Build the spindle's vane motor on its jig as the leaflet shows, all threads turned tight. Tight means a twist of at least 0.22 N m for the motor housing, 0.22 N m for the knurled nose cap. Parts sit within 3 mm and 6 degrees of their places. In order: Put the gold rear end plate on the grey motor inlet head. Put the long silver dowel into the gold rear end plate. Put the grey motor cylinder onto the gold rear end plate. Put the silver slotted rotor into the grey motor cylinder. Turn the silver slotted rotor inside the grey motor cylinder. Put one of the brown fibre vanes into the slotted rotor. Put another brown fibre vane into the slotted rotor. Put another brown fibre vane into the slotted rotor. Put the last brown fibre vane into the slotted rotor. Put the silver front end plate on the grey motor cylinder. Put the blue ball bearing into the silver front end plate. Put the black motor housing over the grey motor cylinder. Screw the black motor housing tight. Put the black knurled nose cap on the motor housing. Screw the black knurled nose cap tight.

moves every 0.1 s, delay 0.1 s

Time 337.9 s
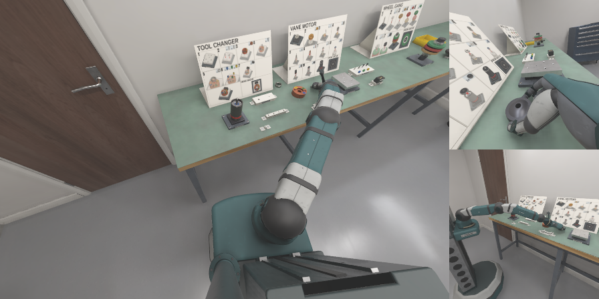C558 R648649462483563576598500521036t515508624i515576625m506544567e584596341

R500490500m500500497
R498479499
R491464495500499500500
R482456490m500501498
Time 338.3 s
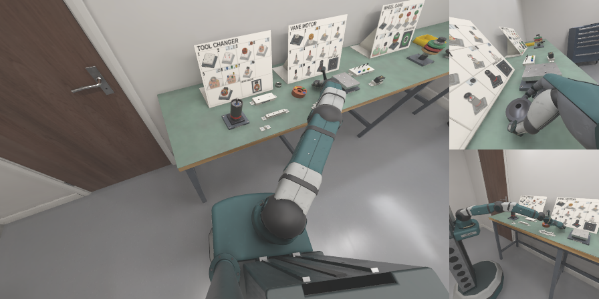C558 R646641461483563576598500522036t515509624i515576625m506544564e583589340

R472456485500498500500
R465463481500497500500
R459470479499496500500
R457474479499496500500
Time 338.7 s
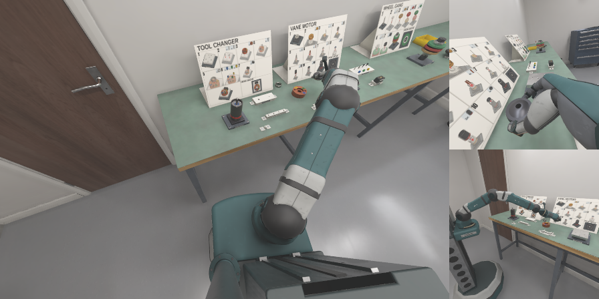C558 R633626454480563575597500525037t515509624i515576625m506545562e575566333

R455477478499496500500
R453480478500495500500
R453482477500495500500
R452483477499495501500
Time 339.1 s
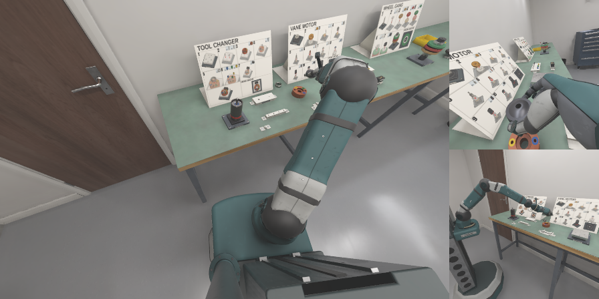C558 R615617445476562574595499531037t515509624i515576625m506545562e566549323

R452484477499495501500
R451485477499494500500
R451487477499494500500
R451488477499494500500
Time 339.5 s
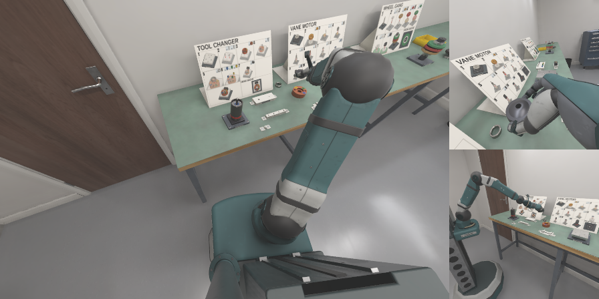C558 R596611434471563572592500538037t515509624i515576625m506545562e557538312

R450488477500493500500
R450489477500493500500
R450490477499493501500
R450491477499492501500
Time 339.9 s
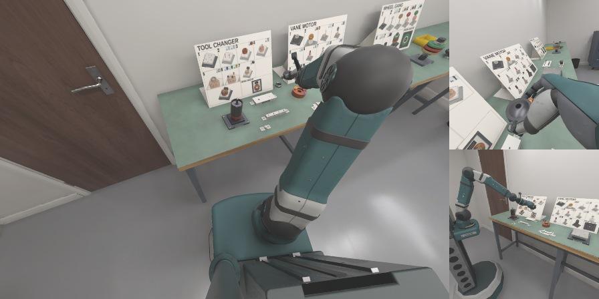C558 R576607424464563569589500546037t515509624i515576625m506545562e549531300

R449491477500492500500
R449492476500491500500
R449494476499491500500
R450494477499491500500
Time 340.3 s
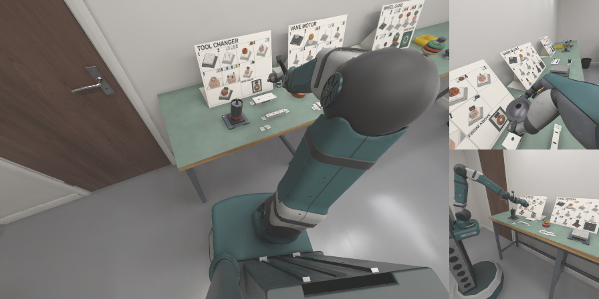C558 R556604414457563565583499556037t515509624i515576625m506545562e543527288

R449495477499490501500
R449497476500490501500
R449499476500490500500
R449500477500489500500
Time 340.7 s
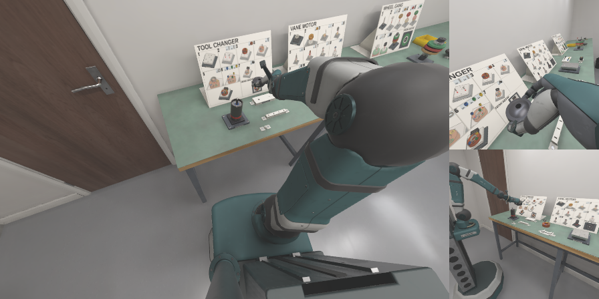C558 R536602404448563558574499567037t515509624i515576625m506545562e540526278

R449505477499489500500
R453511479499489500500
R468517486
R484519494500497501500
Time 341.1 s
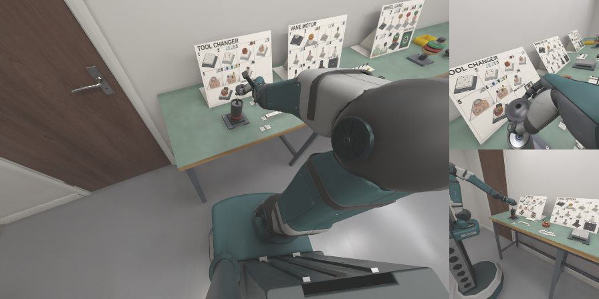C558 R519607396441563551565500576037t515508624i515576625m506545562e540525274

R493513499
hold
hold
hold
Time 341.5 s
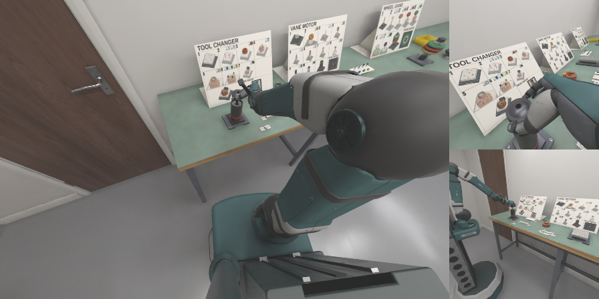C558 R517610395440563550564500577037t515508624i515576625m506545562e539526276

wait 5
R500503499
R499507499500499500500
R499510500
R500510500
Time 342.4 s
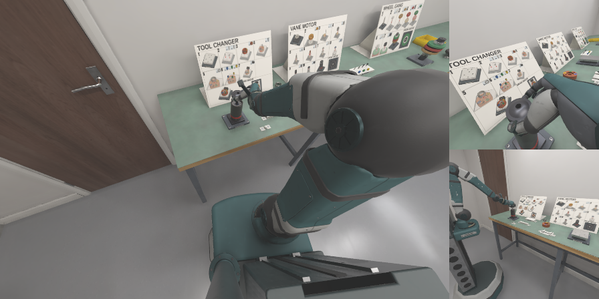C558 R517612395440563550564500577037t515508624i515576625m506545562e539526278

R500510500500500500500
R500509499
R500508499t500514499
R500506499
